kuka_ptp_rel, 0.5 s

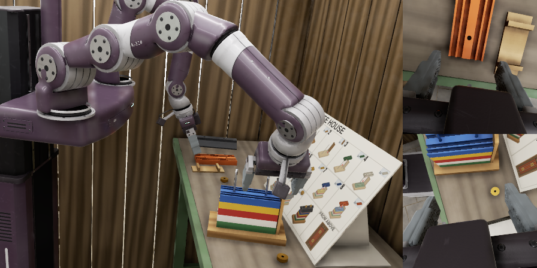R joints 24 68 -11 67 -149 -78 47, 543 -285 202, -6 58 -81, 99 11 0, 94. L joints 23 15 63 110 -7 -30 -2, 331 288 60, 37 9 -93, 23 -97 0, 78. Torso joints 814. Base. Camera 440 -1078 555, -6 95 -31, 99 10 9

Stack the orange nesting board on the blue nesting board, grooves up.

R: PTP_REL {A1 -0.04, A2 0.11, A3 -0.03, A4 -0.16, A5 -0.01, A6 -0.06, A7 0.09}
L: PTP_REL {A1 0.40, A2 6.01, A3 0.19, A4 -6.39, A5 -0.36, A6 0.23, A7 -0.04}
